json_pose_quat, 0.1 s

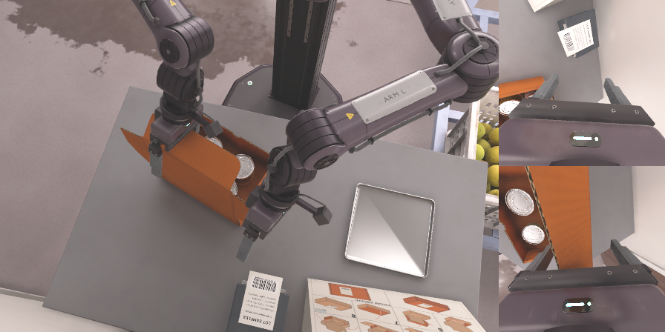R 569 -46 234, 35 -5 -94, 93 -14 35, 110. L 665 187 237, 51 -9 -86, 84 -17 51, 89. Base. Camera 834 269 1119, -32 -17 -93, -42 91 -2
{"right": {"position": [0.569, -0.046, 0.234], "rotation": [0.134, 0.746, 0.641, 0.117], "gripper": 0.110}, "left": {"position": [0.665, 0.187, 0.237], "rotation": [0.203, 0.745, 0.612, 0.172], "gripper": 0.089}, "base": [0.000, 0.000, 0.000]}

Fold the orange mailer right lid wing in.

{"right": {"position": [0.574, -0.047, 0.202], "rotation": [0.184, 0.734, 0.634, 0.158]}, "left": {"position": [0.669, 0.186, 0.235]}}
